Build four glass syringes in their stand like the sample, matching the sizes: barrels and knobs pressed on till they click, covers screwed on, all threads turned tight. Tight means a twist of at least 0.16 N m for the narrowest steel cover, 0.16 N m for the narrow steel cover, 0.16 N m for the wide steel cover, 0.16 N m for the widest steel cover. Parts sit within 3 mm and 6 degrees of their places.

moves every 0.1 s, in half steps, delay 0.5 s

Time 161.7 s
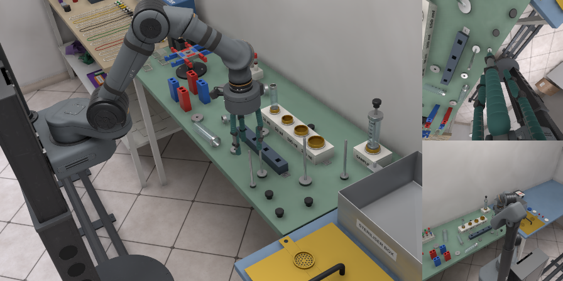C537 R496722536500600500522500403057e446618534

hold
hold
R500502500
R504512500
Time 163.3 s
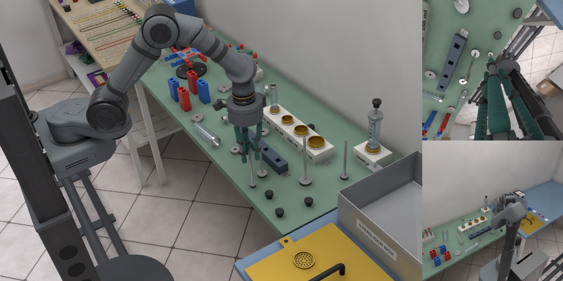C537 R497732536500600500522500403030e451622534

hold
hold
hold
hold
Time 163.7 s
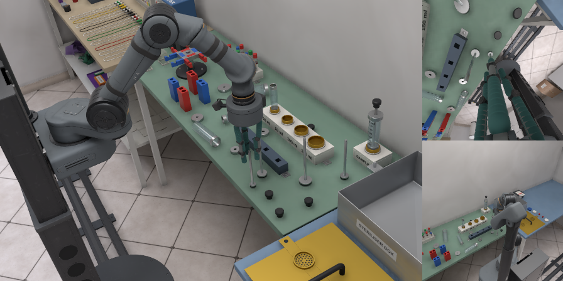C537 R497732536500600500522500403028e451622534

hold
hold
hold
hold
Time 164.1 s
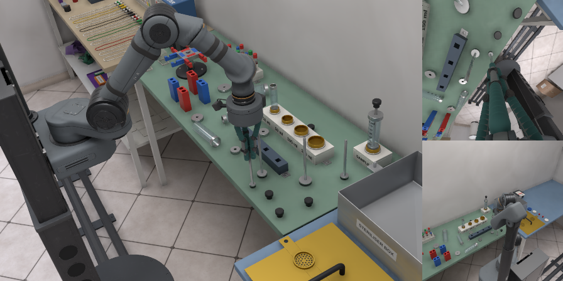C537 R497732536500600500522500403007e451622534

hold
R500480500
R500464500
R500472500
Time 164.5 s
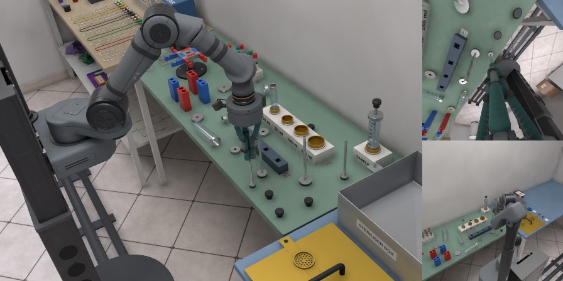C537 R497732536500600500522500403006e451622534

R500490500
hold
hold
hold
R500490500e497492497
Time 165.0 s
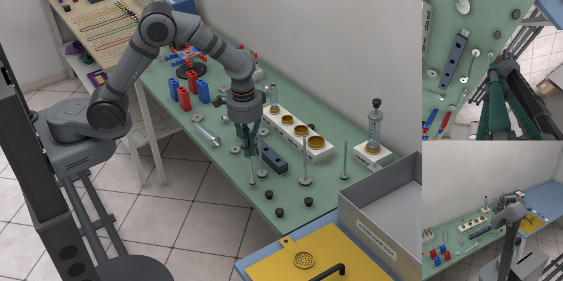C537 R497728536500600500522500402006e449620534

R500476500e497478497
R500460500e496464499
R500450500e494456500
R499454502e496458499
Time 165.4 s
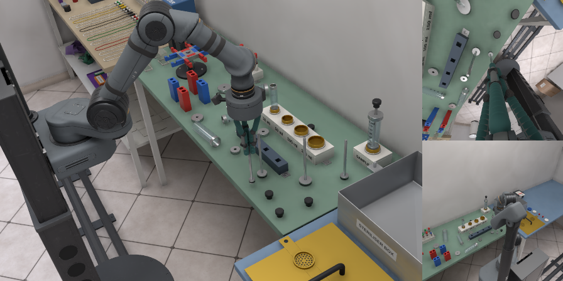C537 R497727536500600500522500403006e449620534

R500462500e500460500
R500462500e500460500
R500460500e498458499
R500464500e502460501
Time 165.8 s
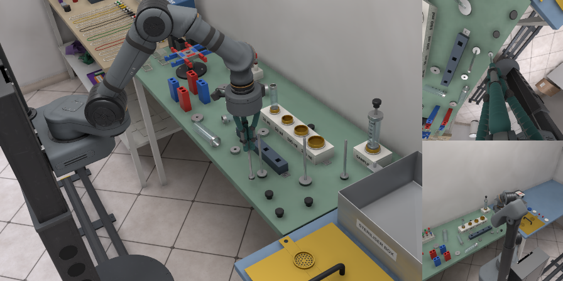C537 R497722536500600500522500403006e448615533

R500476500e506466500
hold
hold
hold
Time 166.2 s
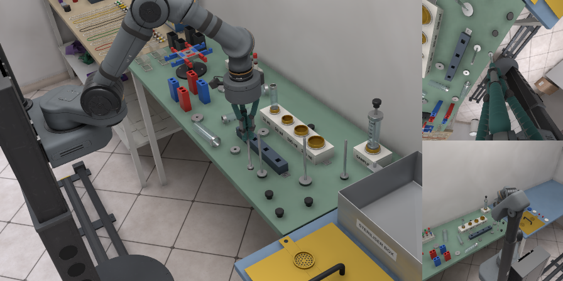C537 R497713536500600500522500403006e448606533

hold
hold
R500492528501492498500
R500486560501484496500
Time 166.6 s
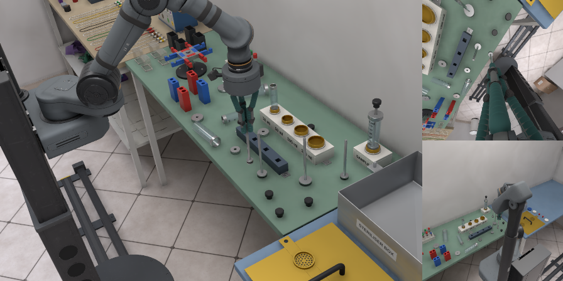C537 R497707536500600500522500403006e449600533

R503478585500478496500
R509472598500476496500
R518468602501474496500
R523468601501472496500
